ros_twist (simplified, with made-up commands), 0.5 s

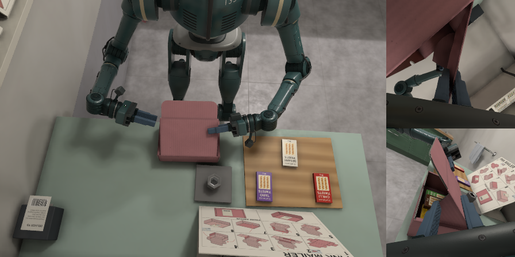R 420 -182 155, 16 96 -22, 75 3 66, 36. L 437 30 134, 19 -97 -13, 61 1 79, 7. Base. Camera 814 -17 1063, -38 -2 -93, -6 100 0

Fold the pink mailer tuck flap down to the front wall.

right_twist: {linear: {x: -0.042, y: 0.125, z: 0.088}, angular: {x: -0.33, y: 0.67, z: -0.20}}
right_gripper: {position: 0.000}
left_twist: {linear: {x: -0.001, y: 0.000, z: 0.001}, angular: {x: 0.00, y: 0.00, z: 0.00}}
left_gripper: {position: 0.000}
cmd_vel: {linear: {x: 0.000, y: 0.000}, angular: {z: 0.000}}
